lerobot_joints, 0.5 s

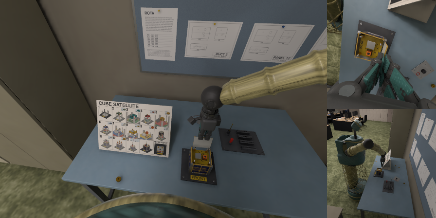R joints 128 24 47 126 108 55 -17, 559 -42 208, 1 -6 -100, 99 17 0, 2. Torso joints 715. Base. Camera 129 24 749, 70 22 -68, 30 -95 0
{"j1.pos": 128.2, "j2.pos": 23.7, "j3.pos": 47.2, "j4.pos": 125.7, "j5.pos": 107.7, "j6.pos": 55.2, "j7.pos": -16.9, "grip.pos": 2, "t1.pos": 715.1, "forward.pos": 0.0, "left.pos": 0.0, "turn_left.pos": 0.0}

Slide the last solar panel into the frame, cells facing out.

{"j1.pos": 127.2, "j2.pos": 25.5, "j3.pos": 47.0, "j4.pos": 126.1, "j5.pos": 106.7, "j6.pos": 53.1, "j7.pos": -17.4, "grip.pos": 0, "t1.pos": 715.1, "forward.pos": 0.0, "left.pos": 0.0, "turn_left.pos": 0.0}
